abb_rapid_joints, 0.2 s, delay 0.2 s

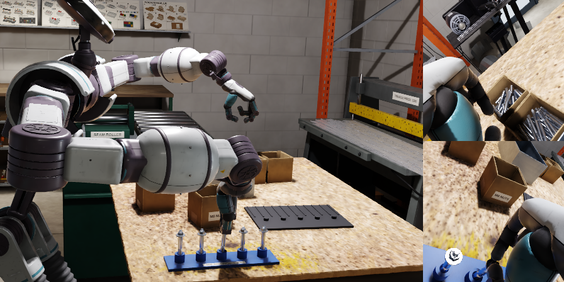R joints 95 81 -80 111 119 -68 -67, 542 -373 83, -1 0 -100, 2 100 0, 0, tips 24 42 133, 27 70 136, 8 54 83. L joints 129 84 -99 122 73 -68 41, 616 423 222, 0 0 -100, -100 0 0, 8, tips 24 -38 133, 26 -79 136, 9 -54 93. Torso joints 498. Base. Camera 482 -1726 615, 1 98 -21, 100 0 4
T_ROB_R: MoveAbsJ [95.1,80.5,-80.4,110.6,119.5,-68.4,-66.6], vmax, fine, tool0;
T_ROB_R: g_MoveTo 0.0;
T_ROB_R: Set_thumb [24.1,42.4,133.3];
T_ROB_R: Set_index [27.4,70.1,135.7];
T_ROB_R: Set_middle [8.5,54.5,82.7];
T_ROB_L: MoveAbsJ [129.1,84.4,-99.1,121.9,73.0,-67.8,41.1], vmax, fine, tool0;
T_ROB_L: g_MoveTo 7.7;
T_ROB_L: Set_thumb [24.2,-38.1,133.5];
T_ROB_L: Set_index [26.0,-78.6,135.9];
T_ROB_L: Set_middle [8.9,-53.8,92.5];
Set_torso [497.8];
Set_base [0.0,0.0,0.0];

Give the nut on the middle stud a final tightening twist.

T_ROB_R: MoveAbsJ [94.1,84.1,-80.1,114.8,113.8,-58.8,-51.4], vmax, fine, tool0;
T_ROB_R: g_MoveTo 0.5;
T_ROB_R: Set_thumb [24.9,48.1,131.0];
T_ROB_R: Set_index [28.3,64.1,132.6];
T_ROB_R: Set_middle [8.5,55.5,79.3];
T_ROB_L: MoveAbsJ [129.1,84.3,-99.1,121.8,73.0,-67.8,41.1], vmax, fine, tool0;
T_ROB_L: Set_thumb [24.3,-37.9,133.5];
T_ROB_L: Set_middle [8.9,-53.9,92.1];
